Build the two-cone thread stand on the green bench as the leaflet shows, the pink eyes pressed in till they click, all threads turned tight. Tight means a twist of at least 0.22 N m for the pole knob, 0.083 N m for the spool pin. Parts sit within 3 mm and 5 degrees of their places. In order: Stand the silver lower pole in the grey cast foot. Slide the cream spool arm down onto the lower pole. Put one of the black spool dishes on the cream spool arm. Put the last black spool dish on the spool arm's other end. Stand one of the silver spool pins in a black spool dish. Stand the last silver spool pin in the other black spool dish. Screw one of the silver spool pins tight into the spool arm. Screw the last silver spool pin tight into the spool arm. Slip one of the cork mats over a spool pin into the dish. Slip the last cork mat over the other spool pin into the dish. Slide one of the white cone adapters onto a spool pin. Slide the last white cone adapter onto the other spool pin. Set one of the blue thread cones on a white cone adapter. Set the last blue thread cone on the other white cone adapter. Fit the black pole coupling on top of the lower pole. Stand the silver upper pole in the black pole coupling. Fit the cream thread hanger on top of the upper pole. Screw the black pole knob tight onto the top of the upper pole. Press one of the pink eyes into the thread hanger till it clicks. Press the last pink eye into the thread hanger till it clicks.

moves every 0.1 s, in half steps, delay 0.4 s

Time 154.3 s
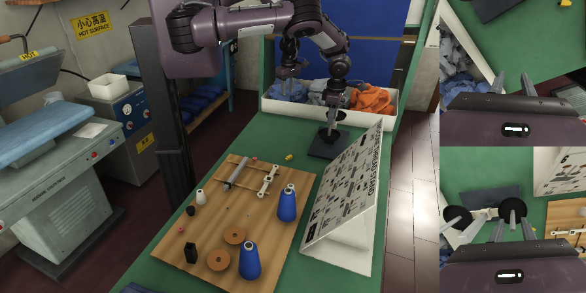C534 R597645494499600500462500408035e549537449 L565640553500600500416500446035e536534611

R497500497500384500500e501502508
R497498497500386500500e502502506
R497496497500386500500e501506504
R497498497500386500500e501506504
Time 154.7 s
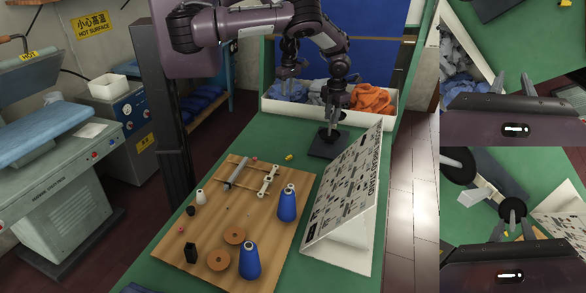C534 R597645494499600500546500411035e549537449 L565640553500600500416500446035e536534611

R499498498500386500500e502502506
R497500499500384500500
R495498498500390500465
R496496499500416500500e499486515
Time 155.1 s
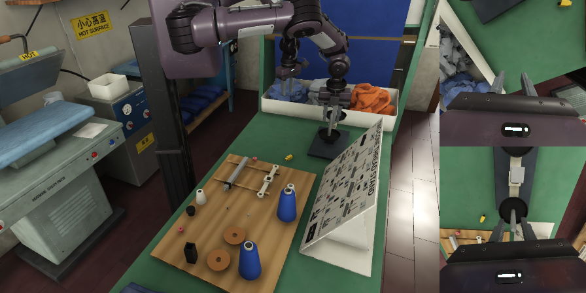C534 R596645494500600499598500478035e549537449 L565640553500600500416500446035e536534611

R497498497500446500500
R499500496500472500500
hold
hold
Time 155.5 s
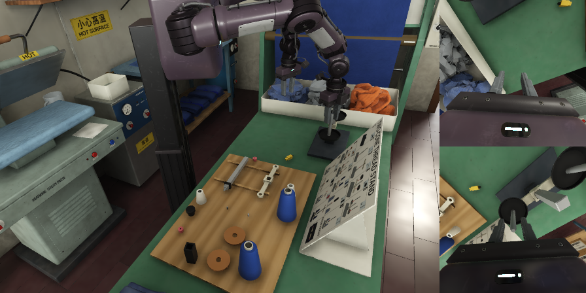C534 R596645494500600499582500557035e549534451 L565640553500600500416500446035e536534611

hold
hold
hold
R497498497500522500500
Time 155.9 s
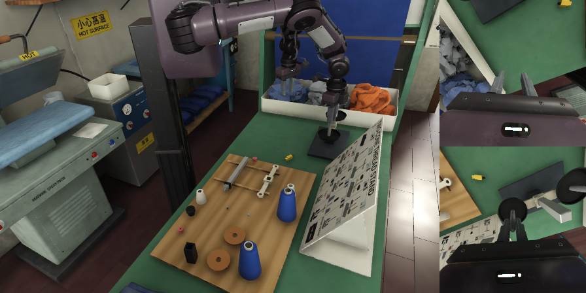C534 R597645494500600499570500571012e549533452 L565640553500600500416500446035e537534611

R497498497502550499500
R497498497502580499500
R497498497502602499500
R497498499500612500500
R497498499500614500500
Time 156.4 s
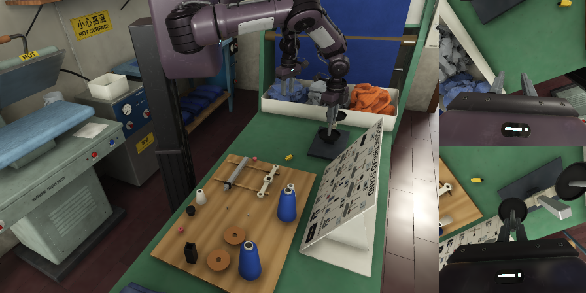C534 R597645494500600499578500562011e549533451 L565640553500600500416500446035e536534611

R496498499501614497500
R495498498501614497500
R497498497502614499500
R499498496502614499500
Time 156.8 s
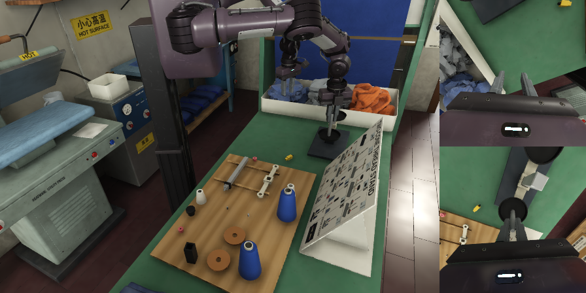C534 R597645494499600499599501490011e549539448 L565640553500600500416500446035e536534611

R497498499502614499500
R497498499500614500500e498516505
R497498497500614500500e501504508
R497498497499614498500e499504504
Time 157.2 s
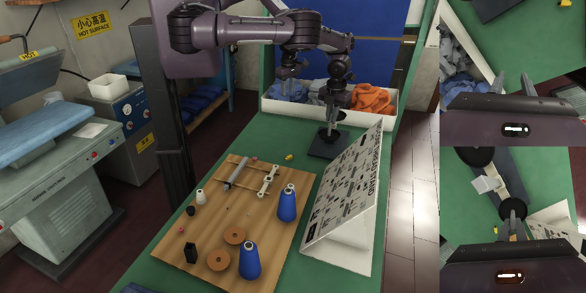C534 R597645494499600500565500424011e549546445 L565640553500600500416500446035e536534611

R497498497499614498500e499504504
R495498498500616500500e498504505
R495498498500614500500e498504505
R497498497500614500500e502502510
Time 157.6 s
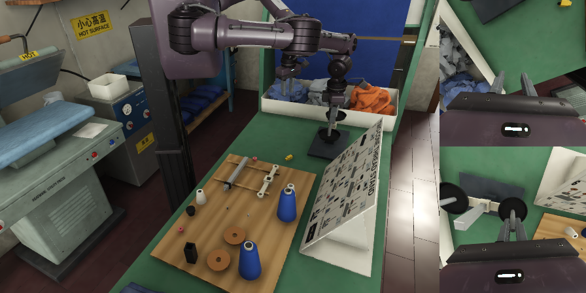C534 R597645494499600500473500404011e548549444 L565640553500600500416500446035e536534611

R497498497500614500500e502500510
R497498497500614500500e502502510
R497498497500614500500e502502510
R497498497500616500500e498502507
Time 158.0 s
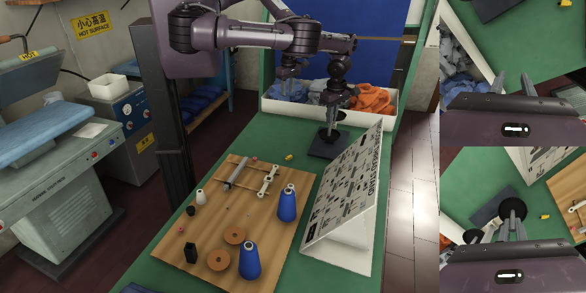C534 R597645494500600501409500458011e548550443 L565640553500600500416500446035e536534611

R495498498500616500500e502504510
R495498498500610500523e502502510
R495498498500584500500
R497498497500556500500e498502507
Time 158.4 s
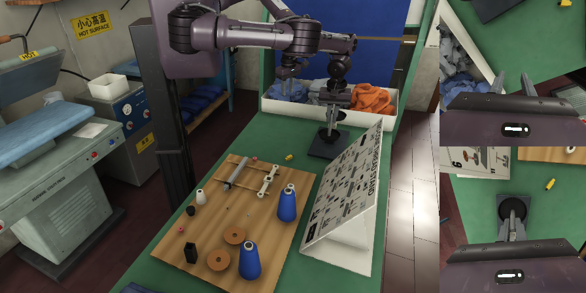C534 R597645494500600501405500533011e548550443 L565640553500600500416500446035e536534611

R497498497500528500500
R497498497500508500500
hold
hold
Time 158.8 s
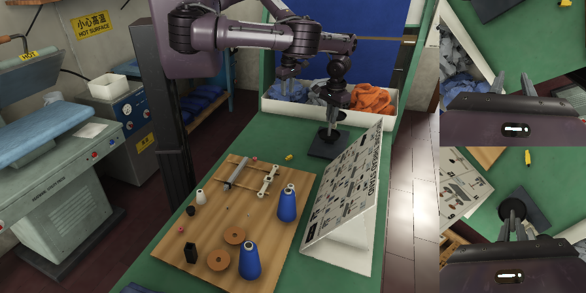C534 R597645494500600500460500592011e548550443 L565640553500600500416500446035e536534611

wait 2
R495498498500478500500
R495498498500450500500
R497498499500420500500
R499498498500398500500e502474516
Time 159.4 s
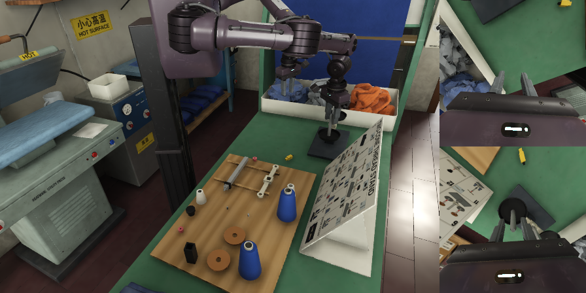C534 R597645493500600500467500595034e548550443 L565640553500600500416500446035e537534611

R499496498499388498500
R497496497499386498500
R495498498500386500500e502474516
R497498497500386500500
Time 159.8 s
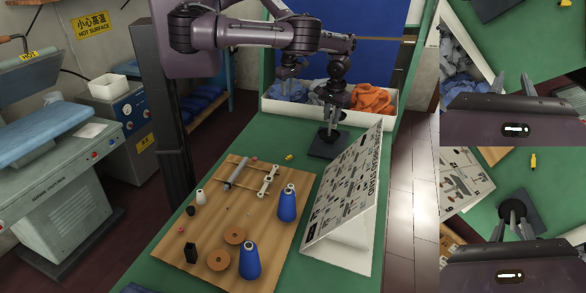C534 R596645494500600500436500577034e548548444 L565640553500600500416500446035e536534611

R499498498500386500500
R497498499500386500500
R496498499500386500500e502494512
R497498497500386500500e502504506
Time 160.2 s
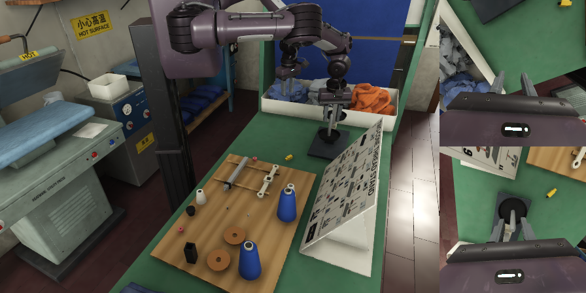C534 R596645494500600500400500502034e549541446 L565640553500600500416500446035e536534611

R498500494500386500500e502506506
R497498497500386500500e502506506
R497498499500386500500e503506508
R496498499500386500500e502508506
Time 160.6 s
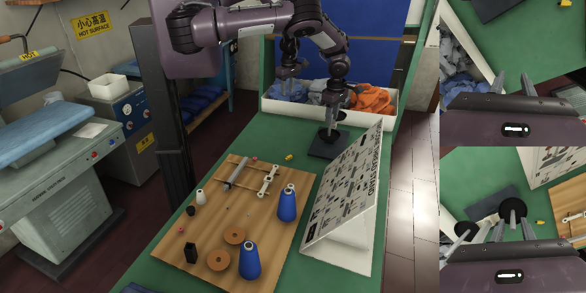C534 R596645494500600500434500425034e549537449 L565640553500600500416500446035e536534611

R496498499500386500500e502508506
R497500497500386500500e502506506
R497500497500384500500e503502508
R497498497500384500500e502502506
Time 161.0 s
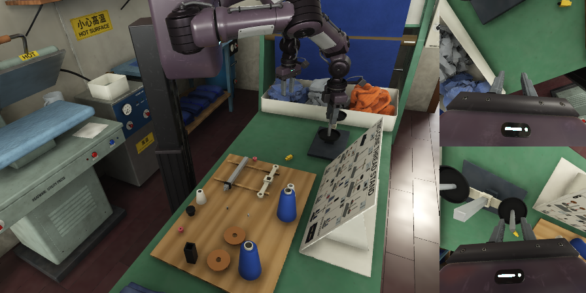C534 R597645494499600500515500401034e549537449 L565640553500600500416500446035e536534611

R497498499500386500500e503502508
R497498497500386500500e500502506
R497498499500384500500
R497498497500390500466
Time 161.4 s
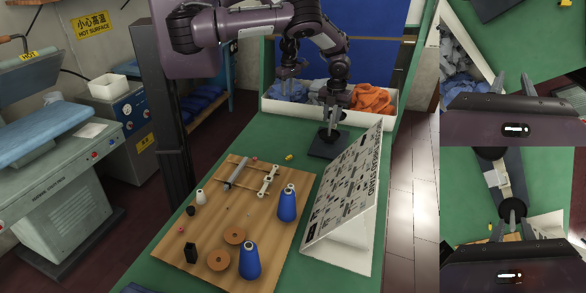C534 R596645494499600499585500448034e549537449 L565640553500600500416500446035e536534611

R497496499500416500500
R497498497500444500500
R497500497500472500500
hold
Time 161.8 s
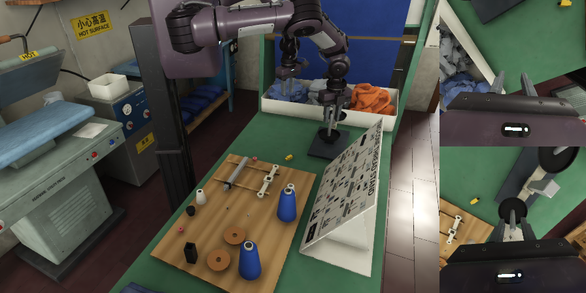C534 R596645494500600499595500532034e549536450 L565640553500600500416500446035e537534611

hold
hold
hold
hold
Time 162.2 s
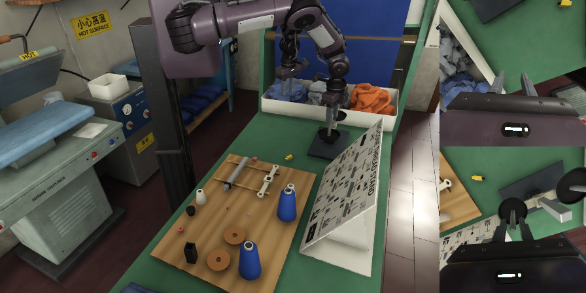C534 R596645494500600499571500570028e549532452 L565640553500600500416500446035e537534611

R497498497500522500500
R497498499500550500500
R497498497502580499500
R495498498502602499500
R497498497500612500500
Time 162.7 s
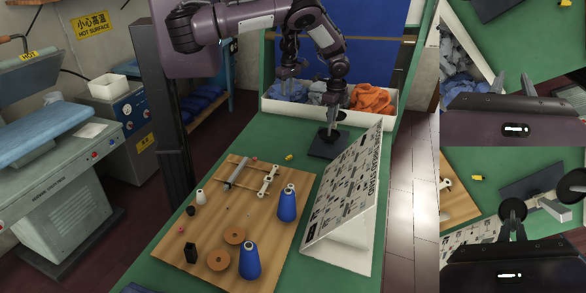C534 R596645494500600499572500569011e549532452 L565640553500600500416500446035e537534611

R497498499499614498500
R497498499501614497500
R497498497502614499500
R497498499502614499500
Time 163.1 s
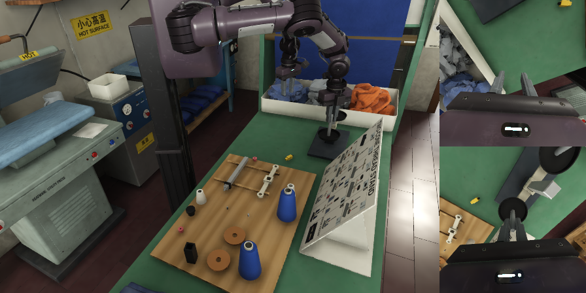C534 R596645494499600499599501511011e549536449 L565640553500600500416500446035e537534611

R497498499502614499500
R497498499502614499500
R497498497500614500500
R497498497500614500500e496512501
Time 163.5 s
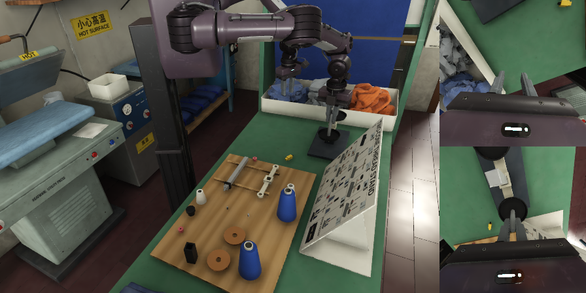C534 R597645494499600499573500431011e549543446 L565640553500600500416500446035e536534611

R497498497499614498500e499500504
R497496497499614498500e503496508
R497498497500614500500e501500508
R497498497500616500500e498504505
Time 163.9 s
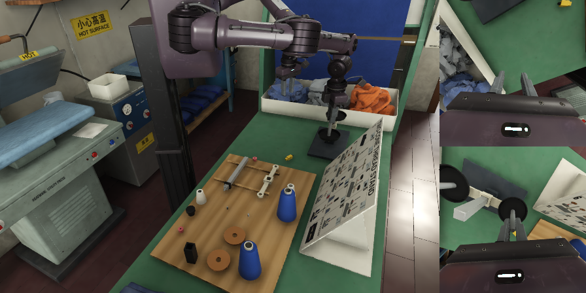C534 R597645494499600500495500400011e548550444 L565640553500600500416500446035e536534611

R495498498500616500500e501502508
R495498498500614500500
R497498497500614500500e498506505
R497498497500614500500e498496507
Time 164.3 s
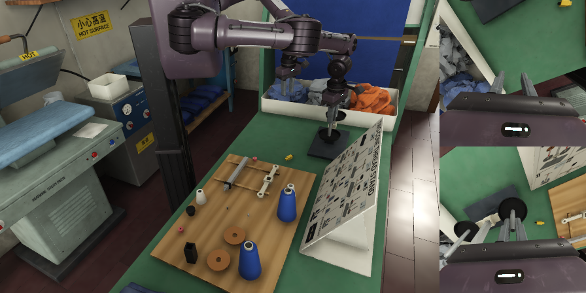C534 R597645494499600500420500440011e548549444 L565640553500600500416500446035e536534611

R497496497500614500500e501498508
R495498498500614500500e501502508
R495498498500610500524e501500508
R497498497500586500500
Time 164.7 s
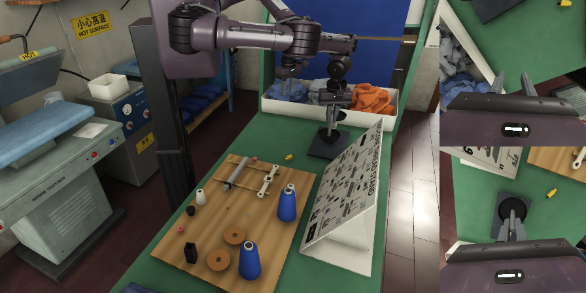C534 R597645494500600501403500522011e548551443 L565640553500600500416500446035e536534611

R497498497500558500500
R497498497500528500500
hold
hold
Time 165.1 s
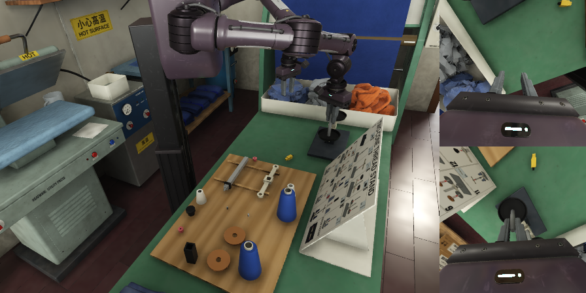C534 R597645494500600500450500587011e548550443 L565640553500600500416500446035e536534611

R496498499500500500500
hold
hold
hold
R497498497500478500500
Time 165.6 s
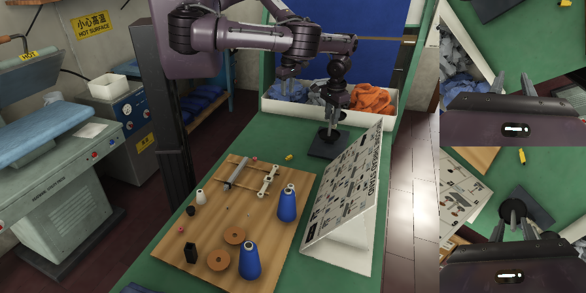C534 R597645493500600500467500594035e548551443 L565640553500600500416500446035e536534611

R497498497500452500500e502484510
R497498499502424499500
R497498499500402500500
R497498497499392498500
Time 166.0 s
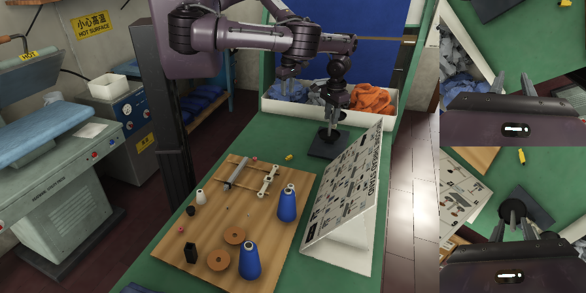C534 R596645494500600500465500594035e548551443 L565640553500600500416500446035e536534611

R497498497500390500500e504474518
R499498496500390500500
R499496498500390500500
R496498499500390500500
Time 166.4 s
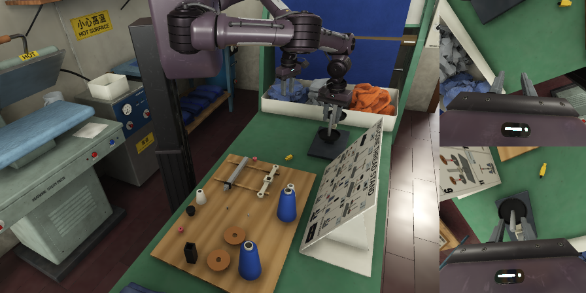C534 R597645494500600500417500556035e549547444 L565640553500600500416500446035e536534611

R496498499500392500500
R497498497500392500500
R497498497500390500500e500494513
R497498497500390500500e500506506
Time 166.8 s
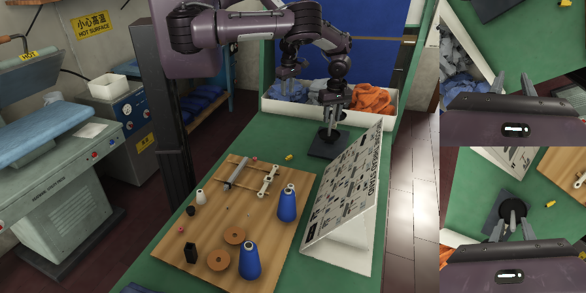C534 R597645494500600500403500476035e549541446 L565640553500600500416500446035e536534611

R497500497500390500500e502506506
R497498499500390500500e502506506
R497498499500390500500e503502508
R497498497500390500500e502502506
